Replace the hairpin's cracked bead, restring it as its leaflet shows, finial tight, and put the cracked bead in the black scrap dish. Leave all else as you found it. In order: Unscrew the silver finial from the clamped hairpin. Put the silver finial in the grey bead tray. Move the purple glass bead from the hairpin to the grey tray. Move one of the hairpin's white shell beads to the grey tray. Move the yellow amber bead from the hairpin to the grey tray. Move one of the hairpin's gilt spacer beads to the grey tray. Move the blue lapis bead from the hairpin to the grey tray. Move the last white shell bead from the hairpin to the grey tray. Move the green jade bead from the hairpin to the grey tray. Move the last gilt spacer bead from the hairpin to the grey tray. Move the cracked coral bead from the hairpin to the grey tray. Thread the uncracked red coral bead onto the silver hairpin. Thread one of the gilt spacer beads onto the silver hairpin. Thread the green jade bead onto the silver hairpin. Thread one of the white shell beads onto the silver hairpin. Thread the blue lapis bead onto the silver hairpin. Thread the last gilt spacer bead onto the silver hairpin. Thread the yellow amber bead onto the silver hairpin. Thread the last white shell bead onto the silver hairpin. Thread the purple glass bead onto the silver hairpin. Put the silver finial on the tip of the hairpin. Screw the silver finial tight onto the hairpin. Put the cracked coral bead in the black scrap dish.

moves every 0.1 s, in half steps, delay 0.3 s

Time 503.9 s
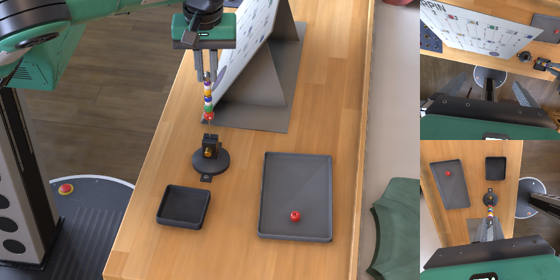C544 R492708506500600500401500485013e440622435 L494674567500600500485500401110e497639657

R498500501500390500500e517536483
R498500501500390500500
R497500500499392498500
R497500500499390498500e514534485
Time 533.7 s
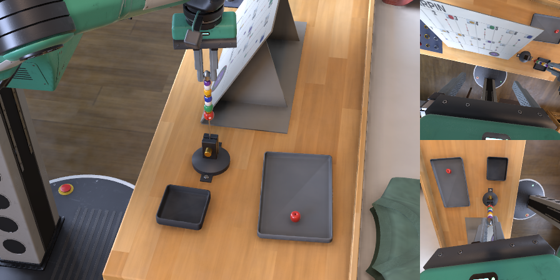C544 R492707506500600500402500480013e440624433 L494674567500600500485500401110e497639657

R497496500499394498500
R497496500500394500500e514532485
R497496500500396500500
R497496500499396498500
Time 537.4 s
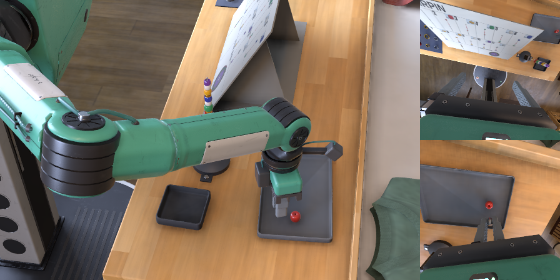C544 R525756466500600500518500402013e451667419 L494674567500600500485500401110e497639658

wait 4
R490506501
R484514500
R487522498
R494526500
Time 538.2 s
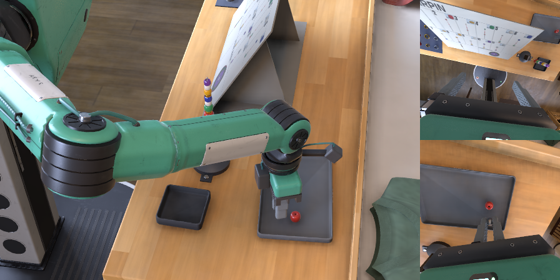C544 R524756466500600500519500402013e451667418 L494674567500600500485500401110e497639657

R498524501
R498516501
R498506501
hold
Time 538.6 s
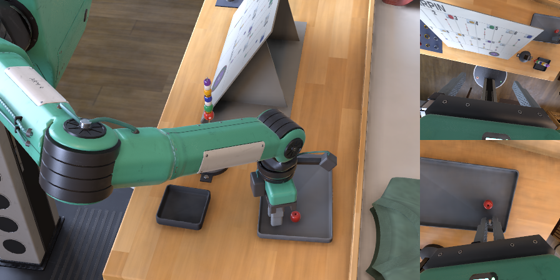C544 R523762466500600500519500402013e451669418 L494674567500600500485500401110e497639658

hold
hold
R498498501
R498496501500500500517
R498494501
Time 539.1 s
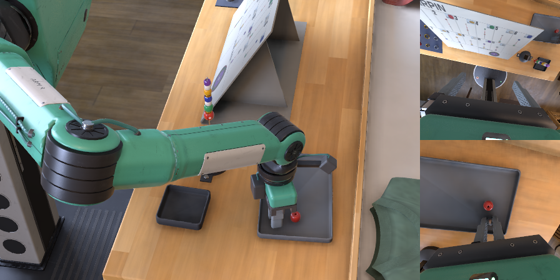C544 R523762466500600500519500402013e451670418 L494674567500600500485500401110e497639657

hold
hold
hold
R498492501
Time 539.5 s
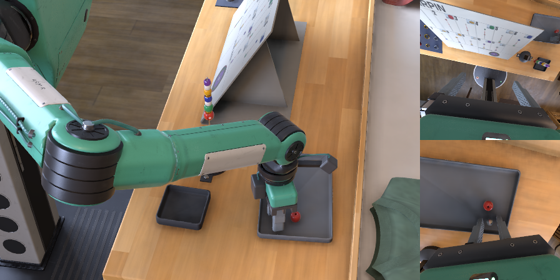C544 R523762466500600500519500402030e451670418 L494674567500600500485500401110e497639658

R498484501
R497474503e501482504
R495464504e501482504
R491444511e492476499
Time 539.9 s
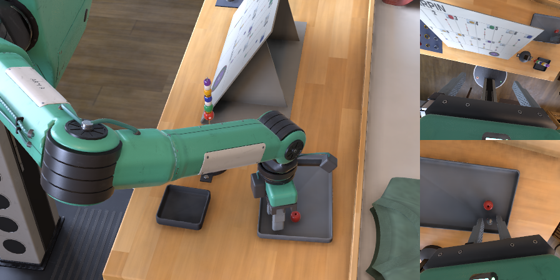C544 R523760466500600500519500402030e451669418 L494674567500600500485500401110e497639657

R484428519
R475416535
R465414548
R460412552
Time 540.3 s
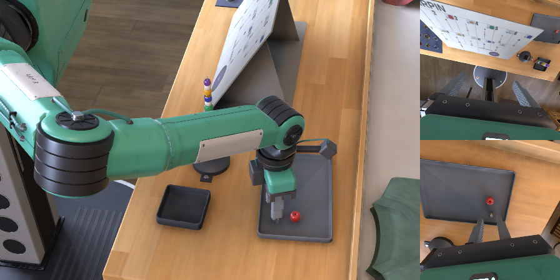C544 R521749467500600500519500402030e448663417 L494674567500600500485500401110e497639657

R459412554
R459412554e493456511
R459414554e495454515
R460412555e496456517
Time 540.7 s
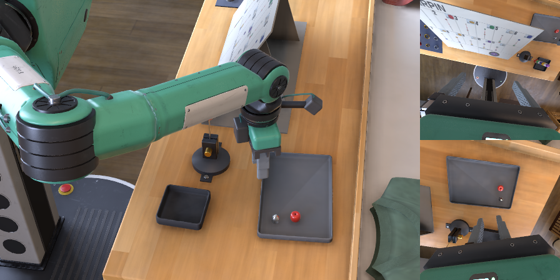C544 R514731478501600500519500402030e445656417 L494674567500600500485500401110e497639657

R457412555e497458518
R457416558e500460518
R453424562e501458523
R451440566e505460525
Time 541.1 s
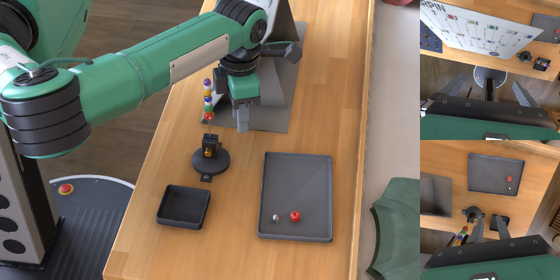C544 R505712489501600500519500402030e443646420 L494674567500600500485500401110e497639657

R451460566e509466526
R462494551
R475524532
R488544513
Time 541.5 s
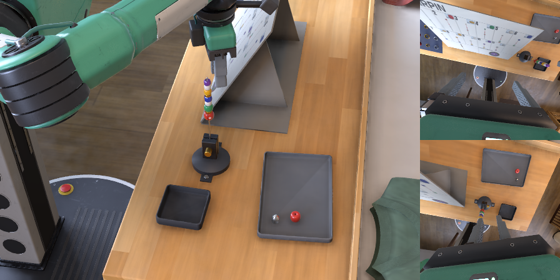C544 R495700502500600499519499402030e443637425 L494674567500600500485500401110e497639657

R495546504
R498534501
R498522501
hold
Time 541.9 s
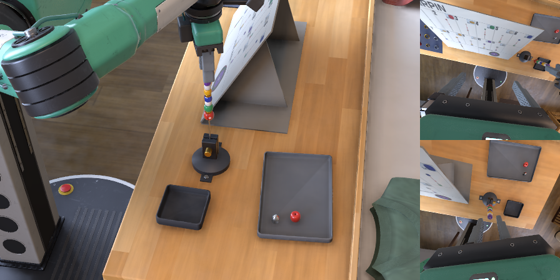C544 R492707506500600500519500402030e446639426 L494674567500600500485500401110e497639657

R497502500
hold
R498500501500500500479
R498498501
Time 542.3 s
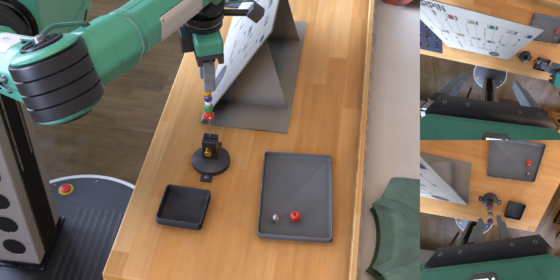C544 R492710506500600500519500402030e447640426 L494674567500600500485500401110e497639657

hold
hold
hold
R498498501500500500496
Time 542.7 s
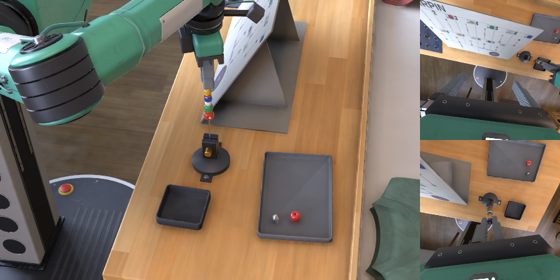C544 R492710506500600500519500402012e447640426 L494674567500600500485500401110e497639657

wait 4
R496500501
hold
R497500500
hold
hold
R497490500
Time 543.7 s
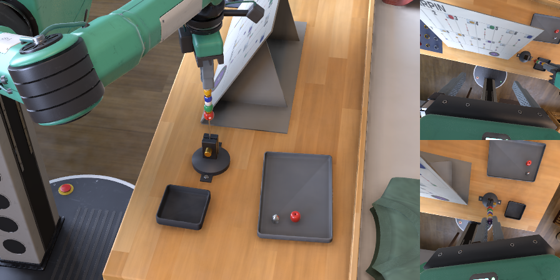C544 R492710506500600500519500402012e447640426 L494674567500600500485500401110e497639657

R497478500
R497464500e493484504
R499456498e490482503
R514458485e490490498
R532472470
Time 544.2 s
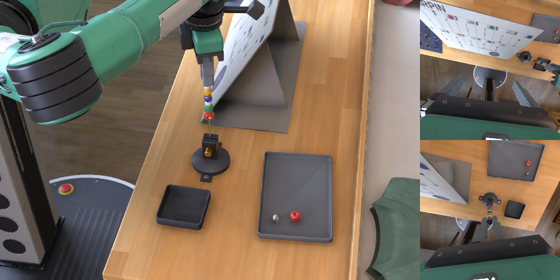C544 R492707506500600500519500402012e446638426 L494674567500600500485500401110e497639657

R549506453
R558540445
R555566448
R548580454e518542490
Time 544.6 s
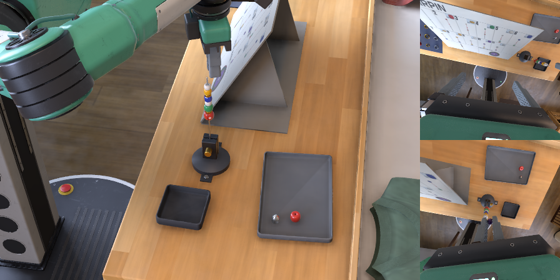C544 R499702500500600500519500402012e444639425 L494674567500600500485500401110e497639657

R544586459e519538494
R544586459
R544586459
R543584458
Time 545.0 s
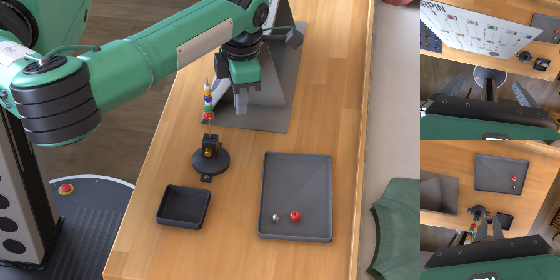C544 R510718490499600500519500402012e447648422 L494674567500600500485500401110e497639657

R541584459
R540584463e525538505
R529580472
R518572484
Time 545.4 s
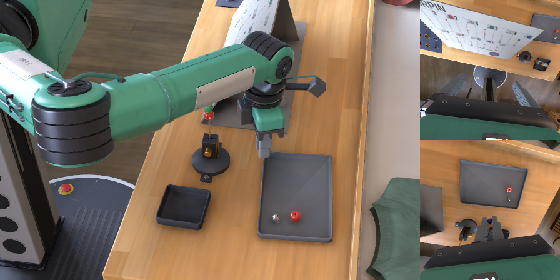C544 R520737481499600500519500402012e451657421 L494674567500600500485500401110e497639657

R508556494
R502536499
R498516501
hold
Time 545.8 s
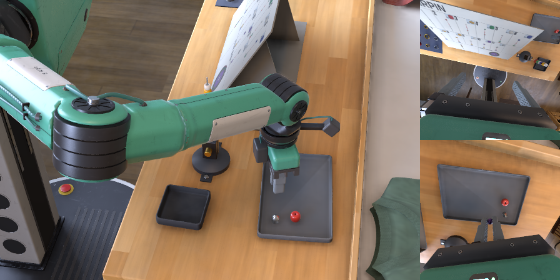C544 R525753476499600500519500402012e455664422 L494674567500600500485500401110e497639658

hold
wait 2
R498508501
R498518501
R500524500
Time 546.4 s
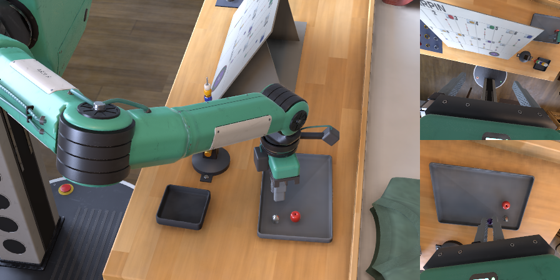C544 R525755476500600500519500402012e456665422 L494674567500600500485500401110e497639658

R500524500
R498520501
R498512501
hold
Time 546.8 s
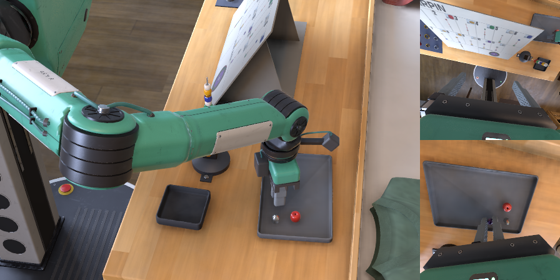C544 R525760476500600500519500402012e457668423 L494674567500600500485500401110e497639658

hold
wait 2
R498498501499500498518
hold
hold
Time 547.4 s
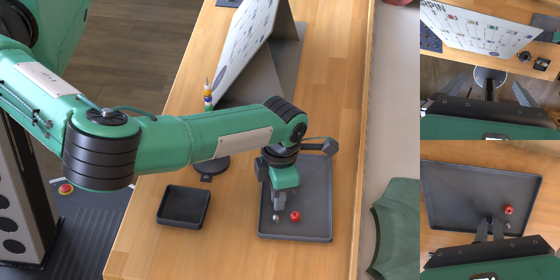C544 R525762476500600500519500402012e457669423 L494674567500600500485500401110e497639658

hold
R498496501
R498490501
R497484503
R497476503
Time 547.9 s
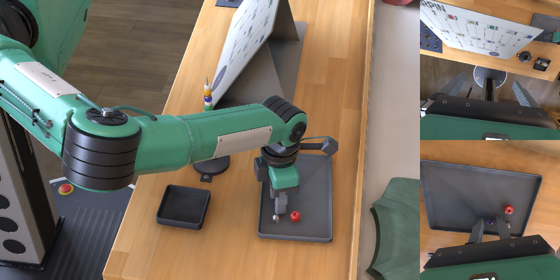C544 R525762476500600500519500402030e457669423 L494674567500600500485500401110e497639658

R497466503e497480503
R492446506
R485430513
R471418525
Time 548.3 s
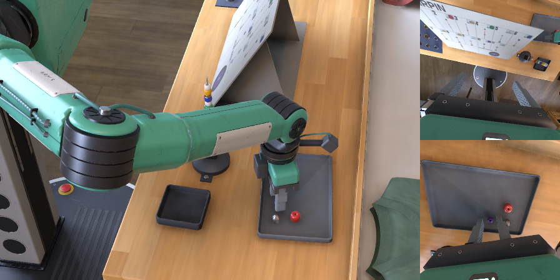C544 R525758476501600500519500402030e456666423 L494674567500600500485500401110e497639658

R462414535501500502500
R457412539
R457412542e485456505
R457414539e485454507
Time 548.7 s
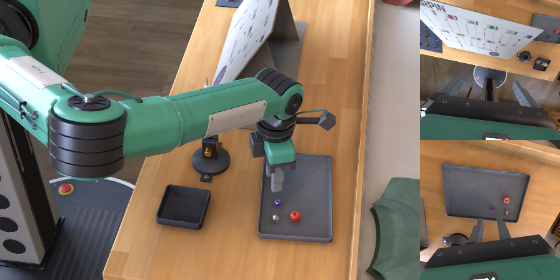C544 R521743480501600500519500402030e452659421 L494674567500600500485500401110e497639657

R457412539
R456412541
R456414541
R454416542
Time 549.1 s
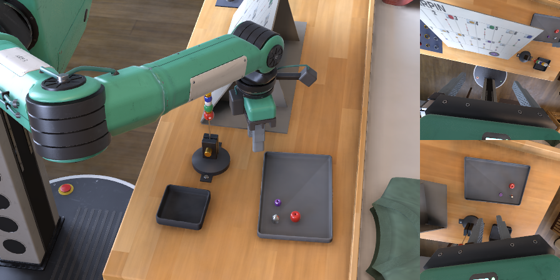C544 R512725488500600500519500402030e448649422 L494674567500600500485500401110e497639657

R451422547e490456516
R446438551
R446458551
R457492539
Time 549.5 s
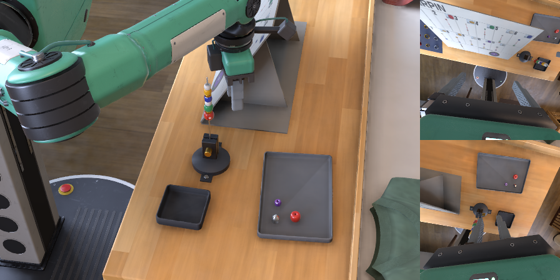C544 R502707496500600500519500402030e444641424 L494674567500600500485500401110e497639657

R473522523
R488540510
R495544504
R498540501
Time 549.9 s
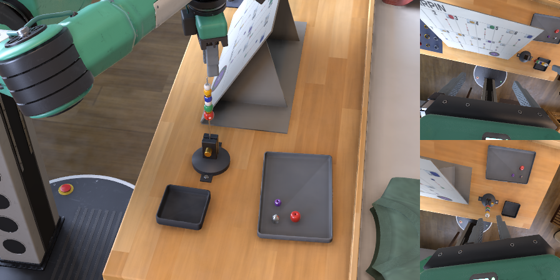C544 R493701505500600499519499402030e445637426 L494674567500600500485500401110e497639657

R497532500e508510501
R497522500
R497514503
hold
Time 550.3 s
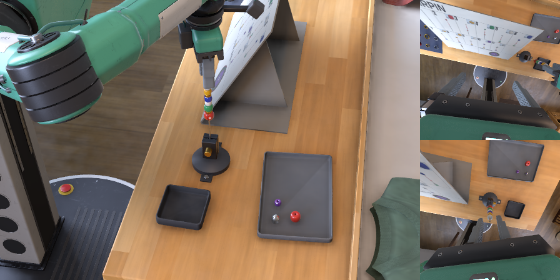C544 R492710506500600500519500402030e447640426 L494674567500600500485500401110e497639657

hold
R498498501500500500479
hold
hold
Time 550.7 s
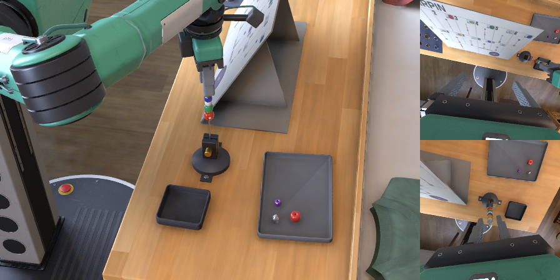C544 R492713506500600500519500402030e447640426 L494674567500600500485500401110e497639657

hold
hold
R497498500500500500497
R497498500500500500505
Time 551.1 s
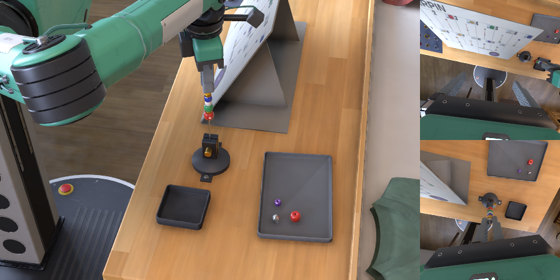C544 R492713506500600500519500402012e447640426 L494674567500600500485500401110e497639657

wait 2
R498486501
R498470501
R498454501
R500446500
R515452490
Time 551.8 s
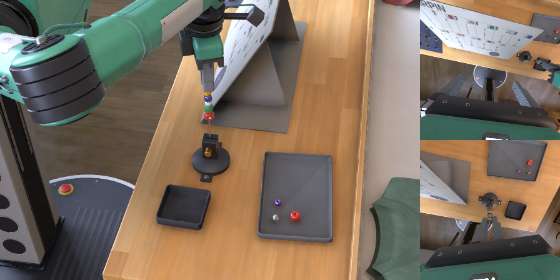C544 R492710506500600500519500402012e447640426 L494674567500600500485500401110e497639657

R534470479
R554508467e510512499
R563544462e520524499
R558570466e527536498
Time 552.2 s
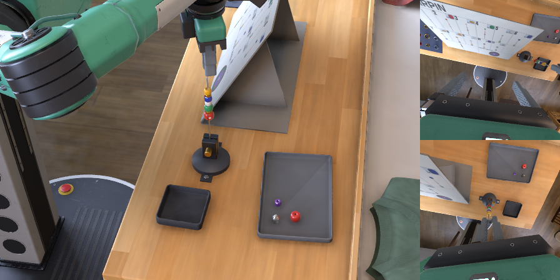C544 R496701504500600500519500402012e445638426 L494674567500600500485500401110e497639657

R549582471e527540498
R546586474e528542499
R545586472e530542501
R545586472
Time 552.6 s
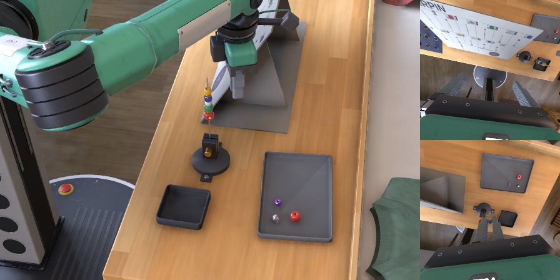C544 R508714497499600500519500402012e450644426 L494674567500600500485500401110e497639657

R545586475
R543586476
R540584476
R530578482
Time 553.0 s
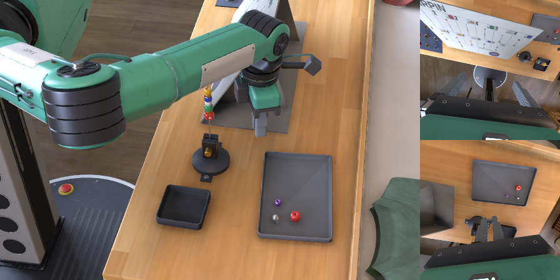C544 R518733491499600500519501402012e456654426 L494674567500600500485500401110e497639658

R518570490e522532510
R507552496
R500534500
R497516500499500498500
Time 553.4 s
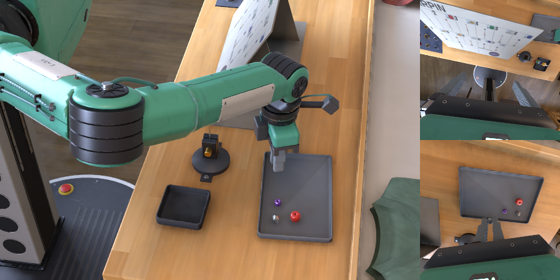C544 R525750487499600500519501402012e461662428 L494674567500600500485500401110e497639658

hold
hold
hold
hold
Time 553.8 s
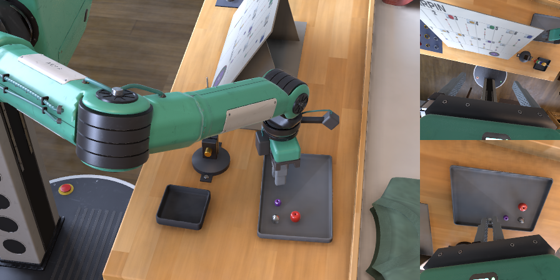C544 R526755486500600500519500402012e462664428 L494674567500600500485500401110e497639658

R498508501
R498518501
R498524501
R500524500
R498520501
R498512501
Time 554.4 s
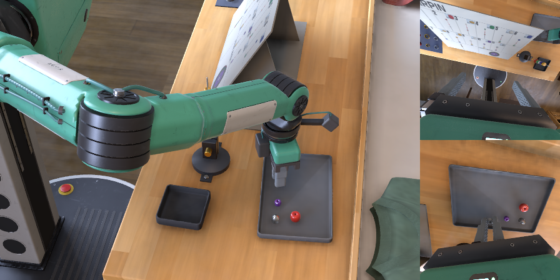C544 R526758487500600500519500402012e463666428 L494674567500600500485500401110e497639657

R498504501
hold
hold
R498498501
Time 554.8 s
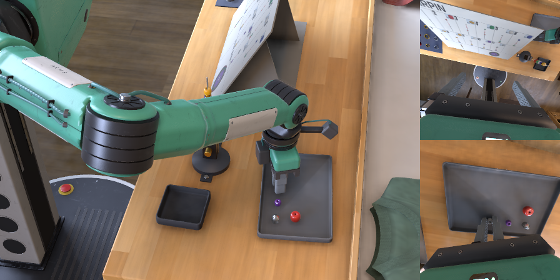C544 R526762487500600500519500402012e463668429 L494674567500600500485500401110e497639657

R498498501500500500518
hold
hold
hold
R498496501
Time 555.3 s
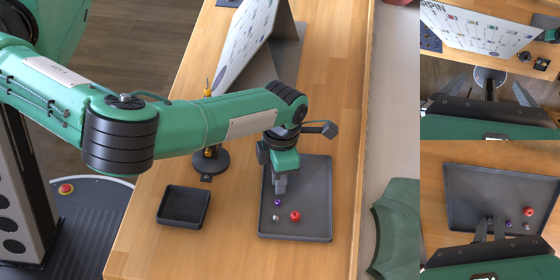C544 R526762487500600500519500402030e463668429 L494674567500600500485500401110e497639657

R498490501
R497484500
R497476500
R497466503
R490444506
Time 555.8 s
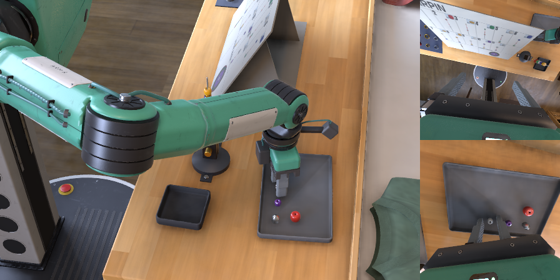C544 R526761487500600500519500402030e463667428 L494674567500600500485500401110e497639657

R481424511e483460496
R467408520e478450495
R455402528e474452494
R449400530e474456494
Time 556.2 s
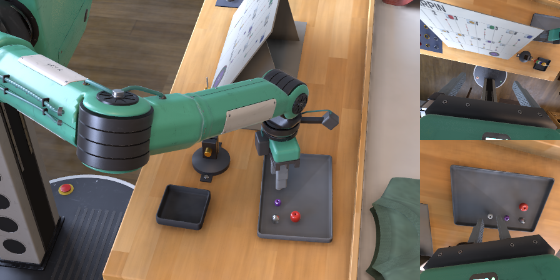C544 R525752487500600500519500402030e460661427 L494674567500600500485500401110e497639657

R449400530e473454496
R449402530e473452499
R449402530
R448400531
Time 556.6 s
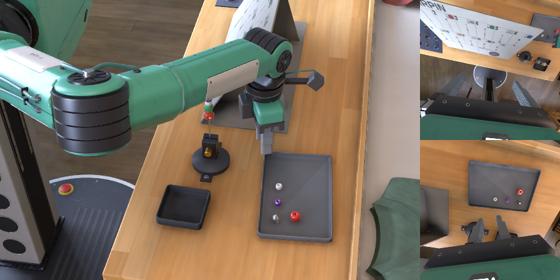C544 R516731492500600500519500402030e454651426 L494674567500600500485500401110e497639657

R445404531
R439418536
R434440540e480462507
R446480533
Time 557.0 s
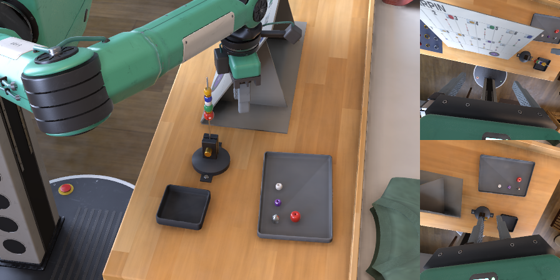C544 R505710499501600500519499402030e447641426 L494674567500600500485500401110e497639657

R463516521
R481540511501500502500
R494550502
R498552501
